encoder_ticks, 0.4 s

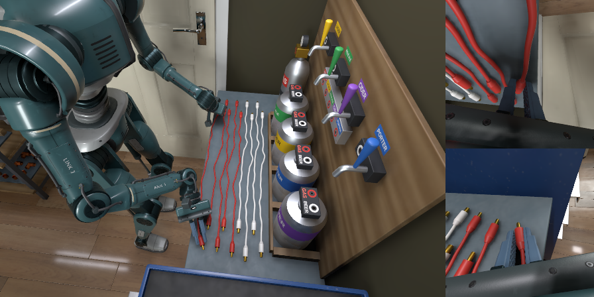R joints 7 21 -51 77 -33 -93 -60, 367 -308 15, 34 -78 -53, -91 -41 0, 14. L joints 0 22 -33 90 -16 -87 106, 360 308 16, 20 55 -81, -94 34 0, 15. Torso joints 480. Base. Camera 454 -582 839, -5 63 -78, 99 10 2
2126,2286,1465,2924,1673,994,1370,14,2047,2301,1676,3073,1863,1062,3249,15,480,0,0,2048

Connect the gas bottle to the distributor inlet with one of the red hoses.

2126,2292,1466,2983,1676,961,1340,0,2050,2318,1663,3117,1876,1026,3238,0,479,0,0,2048
